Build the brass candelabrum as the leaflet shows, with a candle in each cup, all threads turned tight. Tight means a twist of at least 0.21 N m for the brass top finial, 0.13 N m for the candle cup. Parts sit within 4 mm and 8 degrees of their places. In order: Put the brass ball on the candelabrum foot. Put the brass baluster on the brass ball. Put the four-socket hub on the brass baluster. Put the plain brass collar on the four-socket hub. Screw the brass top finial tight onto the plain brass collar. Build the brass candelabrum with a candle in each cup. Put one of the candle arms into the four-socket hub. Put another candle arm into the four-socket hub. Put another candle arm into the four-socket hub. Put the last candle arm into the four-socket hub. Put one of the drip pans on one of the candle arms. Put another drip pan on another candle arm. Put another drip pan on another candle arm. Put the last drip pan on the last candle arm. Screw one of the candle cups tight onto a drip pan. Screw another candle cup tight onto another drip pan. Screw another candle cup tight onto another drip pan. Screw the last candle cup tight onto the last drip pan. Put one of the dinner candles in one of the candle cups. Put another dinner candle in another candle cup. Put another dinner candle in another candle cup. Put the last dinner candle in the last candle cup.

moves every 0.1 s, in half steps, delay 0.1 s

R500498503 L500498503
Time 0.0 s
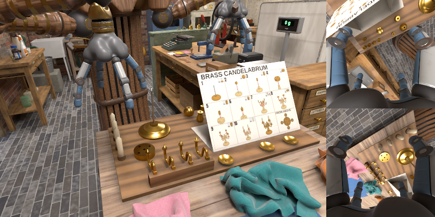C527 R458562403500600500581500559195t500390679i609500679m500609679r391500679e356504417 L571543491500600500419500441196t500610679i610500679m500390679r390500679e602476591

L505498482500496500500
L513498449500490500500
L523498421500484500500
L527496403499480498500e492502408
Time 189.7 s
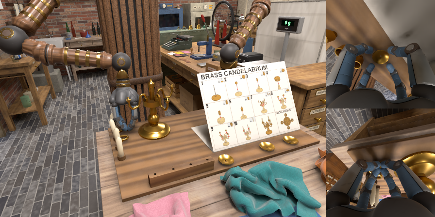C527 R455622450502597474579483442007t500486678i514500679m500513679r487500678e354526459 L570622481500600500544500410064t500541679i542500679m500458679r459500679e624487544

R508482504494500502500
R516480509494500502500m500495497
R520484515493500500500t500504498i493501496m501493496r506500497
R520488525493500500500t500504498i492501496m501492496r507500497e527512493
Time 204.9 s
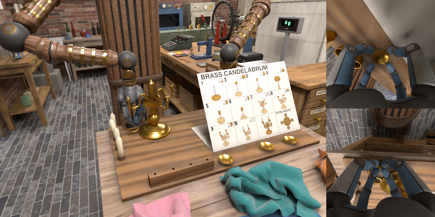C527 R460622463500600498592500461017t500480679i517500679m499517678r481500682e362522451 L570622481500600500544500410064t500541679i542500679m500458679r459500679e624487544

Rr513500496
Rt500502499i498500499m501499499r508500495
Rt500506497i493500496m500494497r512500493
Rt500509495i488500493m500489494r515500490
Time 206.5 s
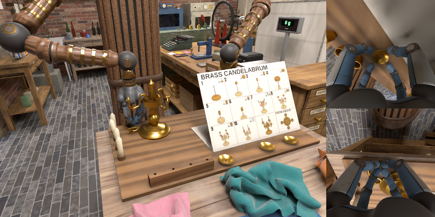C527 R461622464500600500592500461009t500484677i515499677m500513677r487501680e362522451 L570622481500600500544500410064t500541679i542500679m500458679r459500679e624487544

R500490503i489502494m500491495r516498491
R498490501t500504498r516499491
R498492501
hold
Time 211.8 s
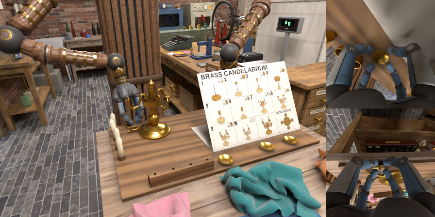C527 R460623468523593473588468465028t500476679i524500679m500524679r476500679e347526465 L570622481500600500544500410064t500541679i542500679m500458679r459500679e624487543

Rt500505500i495500500m500495500r504500500
hold
Rt500505500i495500500m500494500r505500500
Rt500505500i494500500m500494500r505500500
Rt500501500i494500500m500494500r505500500
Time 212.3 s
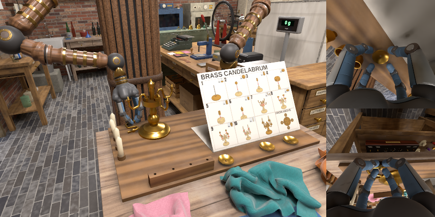C527 R459623468523593472588468465018t500481679i519500679m500519679r479500679e347526465 L570622481500600500544500410064t500541679i542500679m500458679r459500679e624487544

Ri494500499m500494499r506500499
Ri494500499m500499499r507500499
Ri499500499r508500499
Rr506500498
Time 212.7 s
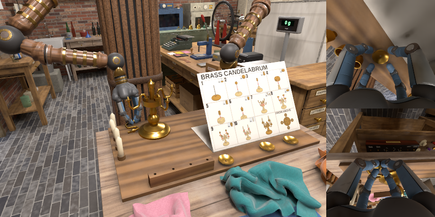C527 R459623468523593472588468465015t500481679i515499680m500516680r481500681e347526465 L570622481500600500544500410064t500541679i542500679m500458679r459500679e624487543

Rt500505498i493501496m500492497r508500495
Rt500509496i487501493m500486494r513500492
Rt500511494i483501490m500483491r516499490
Ri484501491m502485491
Rm502486492r514498492
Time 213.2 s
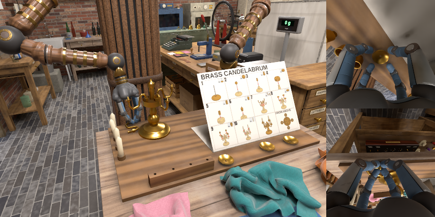C527 R460623468523593473588468465010t500484678i513499678m499513678r484501679e347526465 L570622481500600500544500410064t500541679i542500679m500458679r459500679e624487543

Ri485502492r514497492
Rm503486492
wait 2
R498496501
R499492498
R499488498i486503492m503486492r513496493
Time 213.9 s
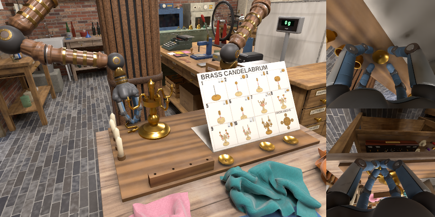C527 R459623468523593473588468465009t500484678i513498678m499513678r484501679e347526465 L570622481500600500544500410064t500541679i542500679m500458679r459500679e624487544

R500486500
R500484500
R500486503
hold
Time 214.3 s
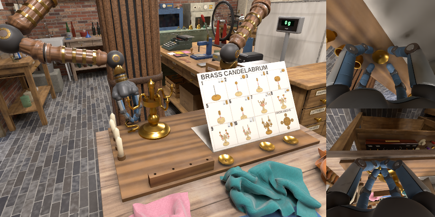C527 R460620467523593473588468465009t500484678i513498678m499513678r484501679e346525464 L570622481500600500544500410064t500541679i542500679m500458679r459500679e624487544

hold
Rm504486492r513495493
hold
hold
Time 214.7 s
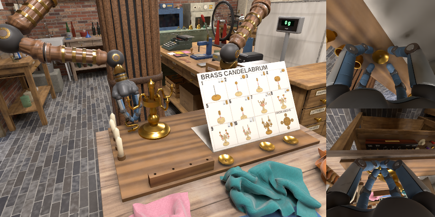C527 R460620467523593473588468465009t500484678i513498678m499513678r484501679e346525464 L570622481500600500544500410064t500541679i542500679m500458679r459500679e624487544

Rt500515491i478503487m504478486r521495487
Rt500521487i471503480m504471479r529495481
Rm505470479r529495480
Rt500521487i471504480m505471479r529495480
hold
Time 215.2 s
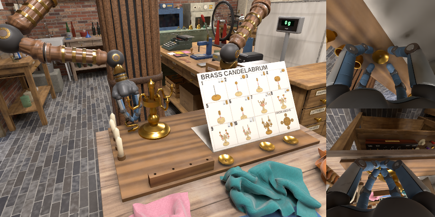C527 R460620467523593473588468465008t500484678i512498678m499512678r484501679e346525464 L570622481500600500544500410064t500541679i542500679m500458679r459500679e624487544

R498498501
R498494501
R498492501
R499490498
R499486498
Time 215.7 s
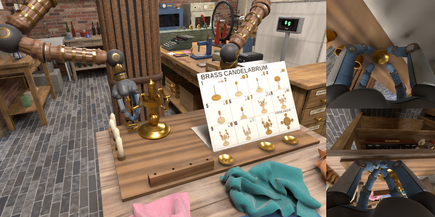C527 R460619467523593473588468465008t500484678i512498678m499512678r485501679e346525464 L570622481500600500544500410064t500541679i542500679m500458679r459500679e624487544

R499484498m506471479r529493481
R500486497
R502490499
hold
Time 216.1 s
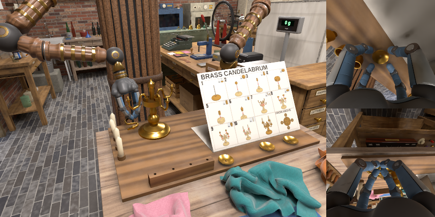C527 R460616467523593473588468465008t500484678i512498678m499512678r485500679e346523463 L570622481500600500544500410064t500541679i542500679m500458679r459500679e624487544

hold
hold
hold
Re499506506
Re490520527
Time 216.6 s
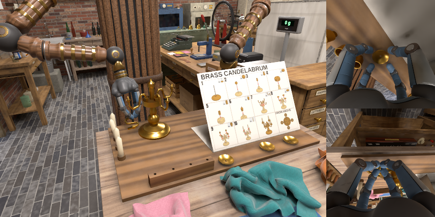C527 R460616466523593473588468465008t500484678i512498678m499511678r485500679e346523463 L570622481500600500544500410064t500541679i542500679m500458679r459500679e624487544

Rt500521486m507471479r528492481e485530545
Re485534552
R497500502e486534554
Re489534554
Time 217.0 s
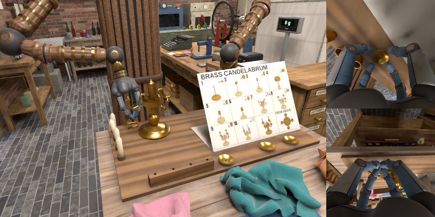C527 R460616466523593473588468465007t500484678i512498678m499511678r485500679e343529471 L570622481500600500544500410064t500541679i542500679m500458679r459500679e624487544

Re492534555
Re495534555
Re496532554
Re499530554
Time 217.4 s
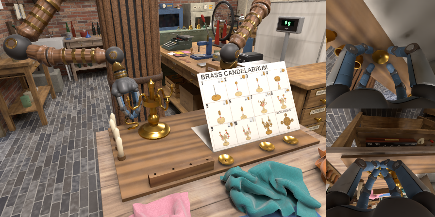C527 R460616466523593473588468465007t500484678i512498678m499511678r485500679e340536483 L570622481500600500544500410064t500541679i542500679m500458679r459500679e624487544

Ri471505479r528491481e502530555
R498498501498500501500e503530554
Re505528553
R500496503499500498500e503522549
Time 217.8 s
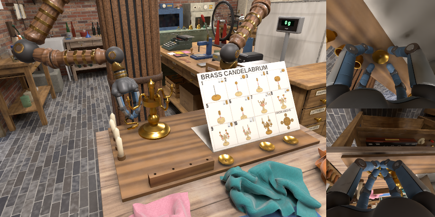C527 R460616466523593473588468465007t500484678i512498678m499511678r485500679e340542495 L570622481500600500544500410064t500541679i542500679m500458679r459500679e624487544

R498488504503500490500e486502532
R497478502507500483500e468482517
R494472502509498479500e459470511
R494470502510498476500
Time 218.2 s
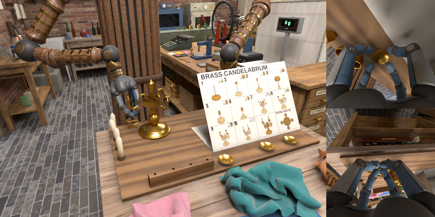C527 R460613467531592476585462464007t500484678i512498678m499511678r485500679e337543503 L570622481500600500544500410064t500541679i542500679m500458679r459500679e624487543

R494472502510498476500i471506480m508472479r527490481
R495472503510498476500
R493470505512498475500
R493468505510498473500
